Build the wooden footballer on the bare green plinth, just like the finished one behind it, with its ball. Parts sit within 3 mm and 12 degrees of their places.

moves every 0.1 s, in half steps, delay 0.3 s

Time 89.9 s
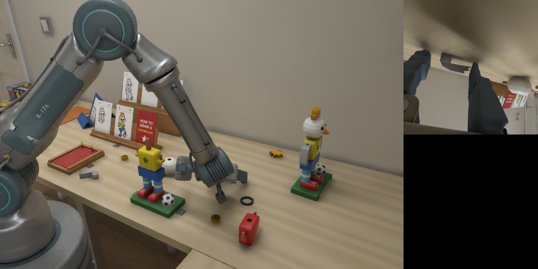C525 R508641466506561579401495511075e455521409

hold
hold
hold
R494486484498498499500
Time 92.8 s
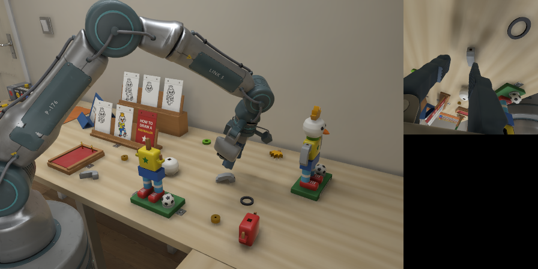C525 R517630461472594519459506409042e456525424

R492514498495482502500
R489518499497490501500
R494512499
hold
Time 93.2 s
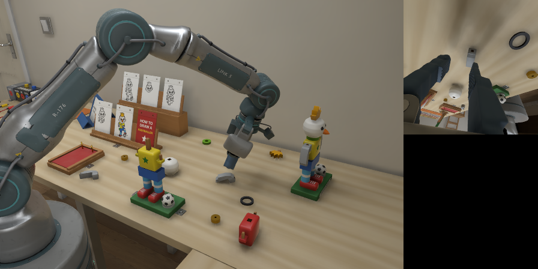C525 R517632462467594508478501402042e459529428

R498498499
hold
hold
hold
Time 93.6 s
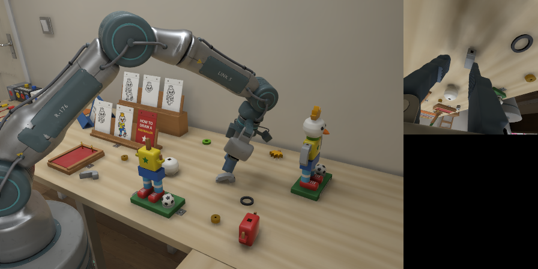C525 R516634462466594506481500402042e459529428

R501508489500496500497
R500520482500494500493
R495530487
R490530498500498500493
R489528504500500500500
R490520507500500500493
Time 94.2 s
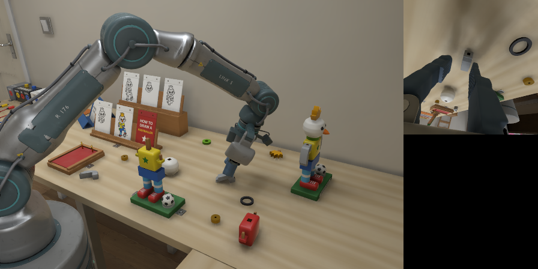C525 R516638459466594506483500401035e460530428

R494510504
R496500503
hold
R499498502500500500485
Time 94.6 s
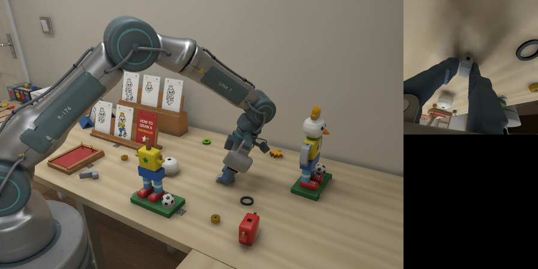C525 R515643460466594505484500401025e461532429

R498498499
R498498499
hold
hold
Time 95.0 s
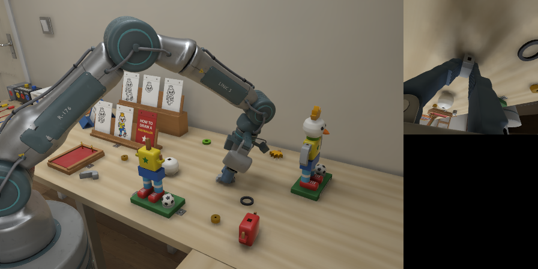C525 R515643461466594505484500401019e461532429

hold
R498482499499506497500
R498468499497514496500
R498464499494524495500
R499472497492532494500
R497474496492536494500
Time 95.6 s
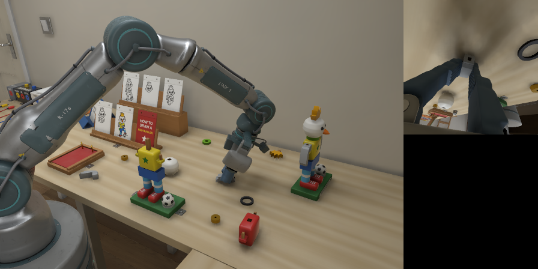C525 R515641461467594506481499402019e459530429

R495474496492536494500
R493474497492536494500
R493476497492538494500
R492476494494538495500
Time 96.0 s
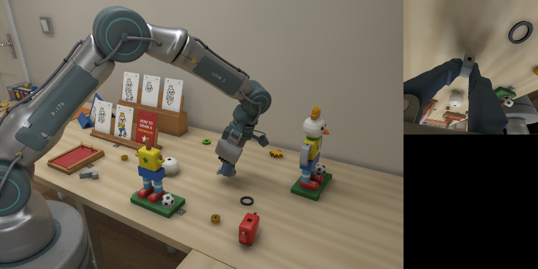C525 R515635460473596508458495409019e455524427

R491476491494536495500
R489476490495536496500
R486476491495538497500
R485478491496538498500
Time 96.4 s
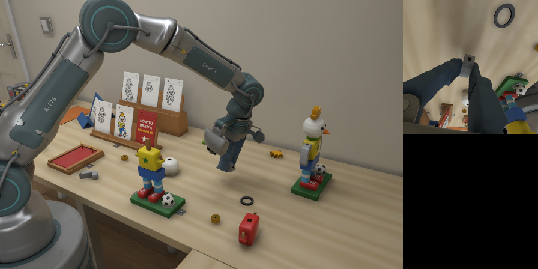C525 R513631459479597509435493425019e449519425

R485478491496538498500
R485476489496538498500
R485476491498538499500
R483478490497538501500
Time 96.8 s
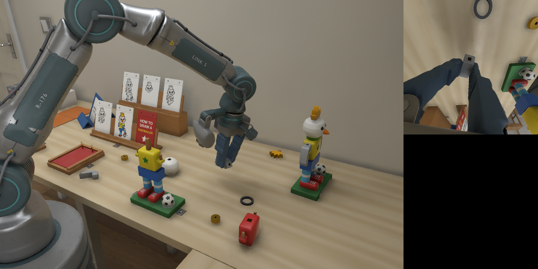C525 R511626458484598511416492446019e443514422

R483478490497538501500
R482476487499538502500
R482476487501538503500
R480478486500538504500
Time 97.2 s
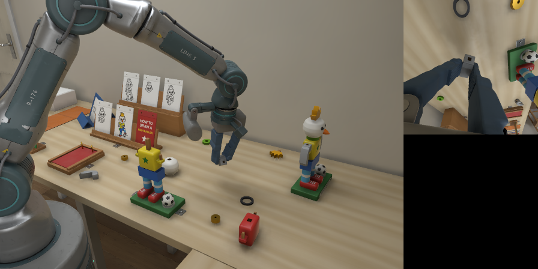C525 R507622455488598512404492472019e437510420

R479478488499538506500
R479478488499536506500
R479478488499536506500
R479480488498536508500
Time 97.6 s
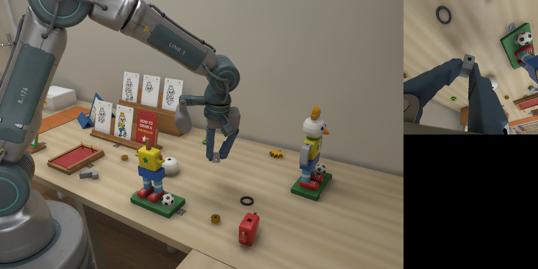C525 R504618453490598516401490501019e432506416

R479478488499538511500
R480478486499538511500
R478480485501536512500
R477480487500536513500
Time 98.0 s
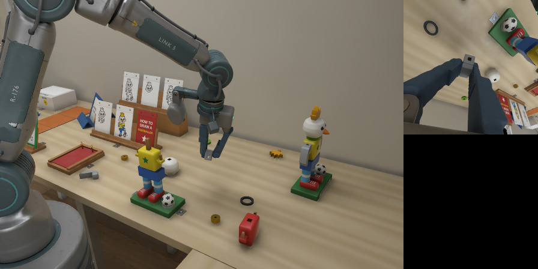C525 R499613451489598518405485527019e427504414

R479480488500536513500
R479480488498534514500
R477480487498534514500
R476482489499534517500
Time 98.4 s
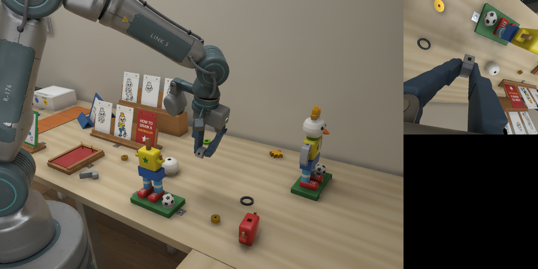C525 R495609448486597521418476552019e423502411

R476482489499534517500
R479482488498534519500
R479482488498532519500
R479484488497532521500
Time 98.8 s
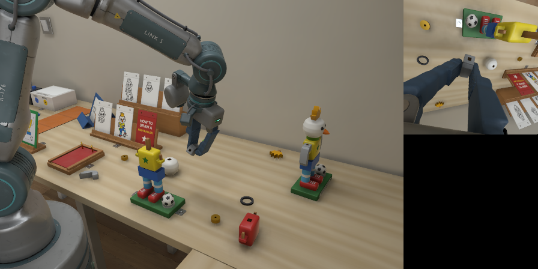C525 R491606446481595525437469571019e421501410

R478484490497532521500
R479484488496530522500
R479486488494530522500
R480488491494530522500
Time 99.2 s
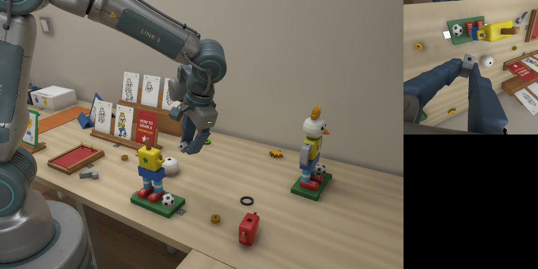C525 R486603443474592528462463585019e420500408

R478488490493530523500
R478490490493528525500
R480490491493528525500
R482494492493528525500
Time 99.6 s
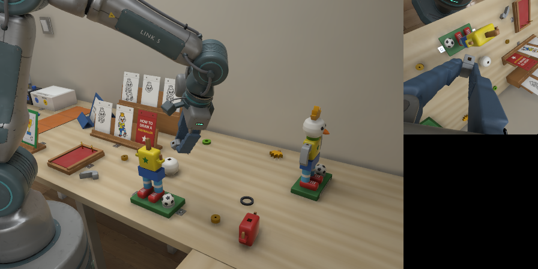C525 R482600441466589532488463592019e421501407

R482496492493528525500
R484498492492526527500
R485500493490526526500
R487506494490524526500
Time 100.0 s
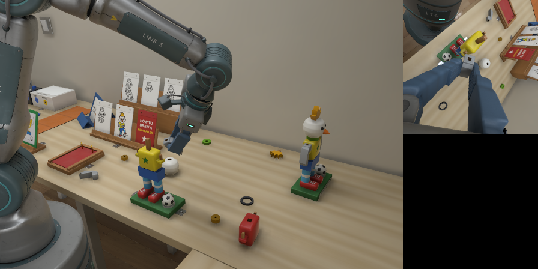C525 R479599439457583535515468594019e423501406

R488508497490524526500
R492512498488522525500
R494512499488520525500
R494510499490518522500
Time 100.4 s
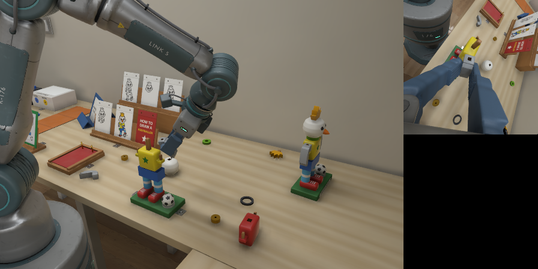C525 R476600438449577539538480590019e428503405

R496510500492514516500
R496516500496510509500
R497522501497504505500
R498516499
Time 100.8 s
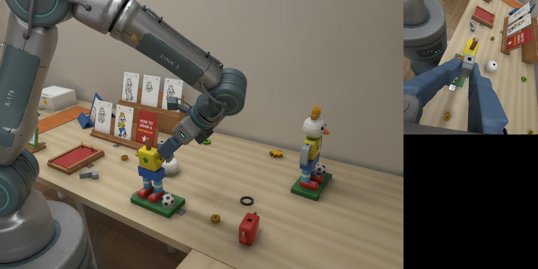C525 R475602437442570541553495585019e434506405

hold
hold
hold
hold
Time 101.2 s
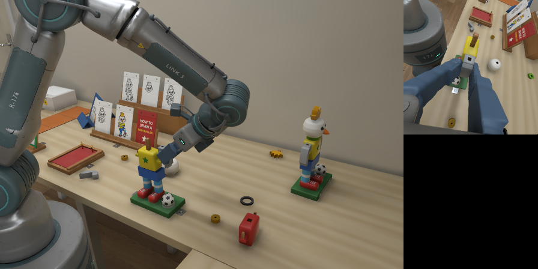C525 R475606437440568541555498583019e436507405

R497498501
R496498503
hold
hold
R498498499500502500500
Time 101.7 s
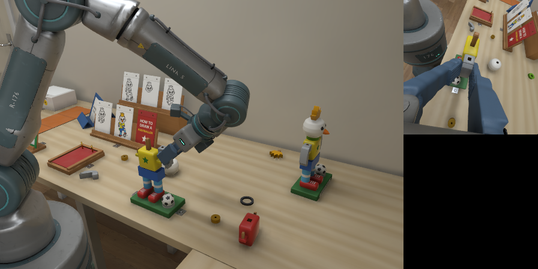C525 R475606438440569541555498583019e436507405

hold
R497498501500500500500
R494500504499498502500
R491500505499496502500
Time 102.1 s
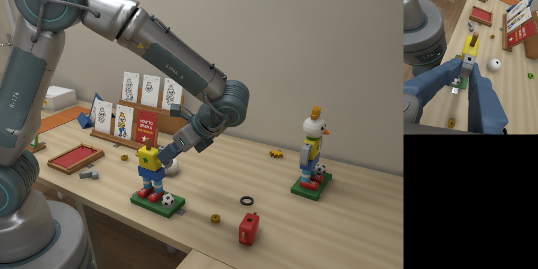C525 R475606438440569542556498583019e436507405

R489502506499498502500
R489504506
R492504503
R497506501
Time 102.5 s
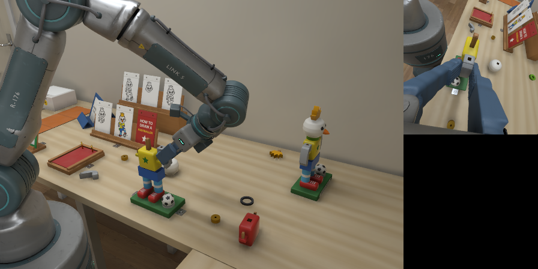C525 R474607439439568540554499584019e436507406

R499508502
R497508501
R498508499
R498508499
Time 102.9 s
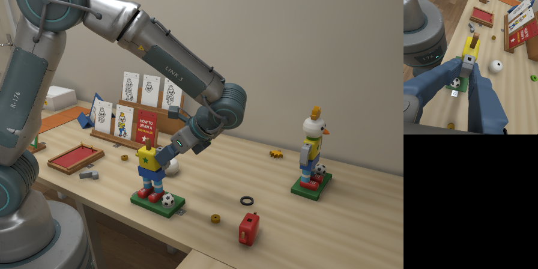C525 R473609439439568540555499584019e437508406

R498508499
R497508501
R497508501
R497508501
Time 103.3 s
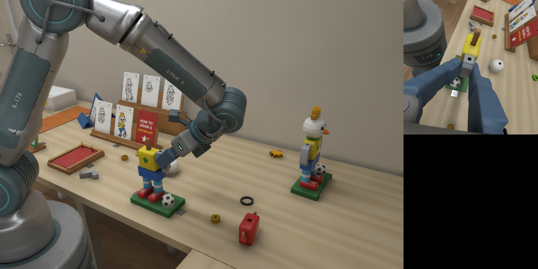C525 R473611439439568540555499584019e438508406

R498504499
hold
hold
hold
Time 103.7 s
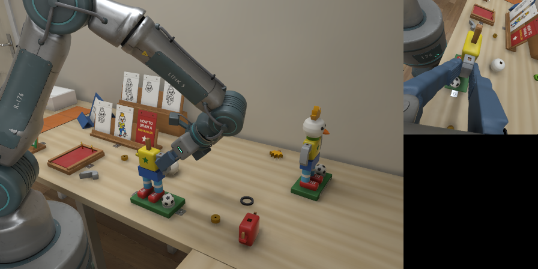C525 R473612439439568541555499584019e439509406

R498500499498500499510
R498498499499500497509
R499498502
R500498504
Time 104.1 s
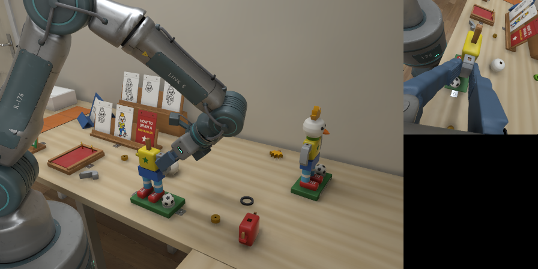C525 R473612439439568541555500584019e439509406

hold
hold
hold
hold
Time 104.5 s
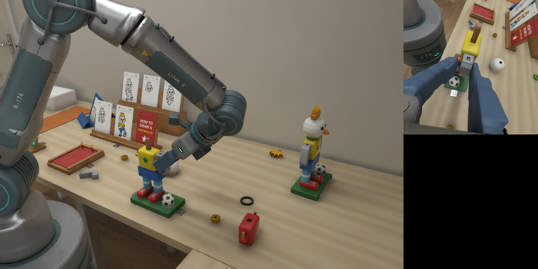C525 R473612440439568540555499584028e439509407

hold
R516478490
R531460481501498498500
R527462484502494490500
R511472494505488480500
R496472505507482470500
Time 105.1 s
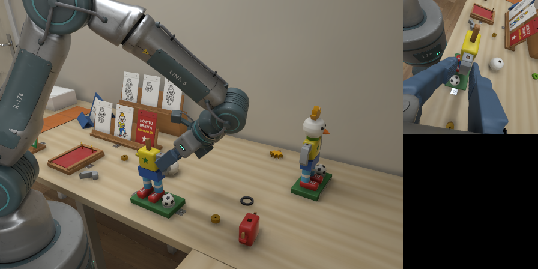C525 R477608438440569540554499584028e439509406

R489468508509480467500
R483466512507480466500
R480464515506478468527
R474464519505476469500
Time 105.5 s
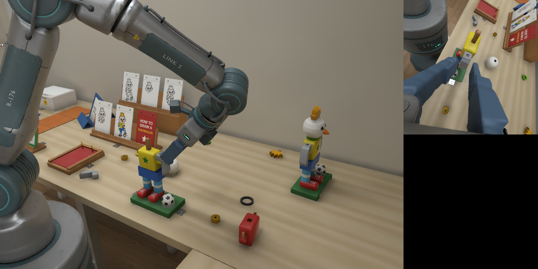C525 R477602438449577537543485589028e429504406

R469466519504476469540
R464468521504476469540
R459472523501474470528
R456476524500474471500
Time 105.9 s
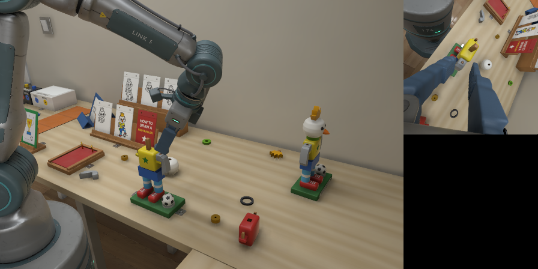C525 R473596441462587533522474594054e413498406

R455480525499472473500
R450482527499472473500
R447486528497470474500
R443492527496470476500
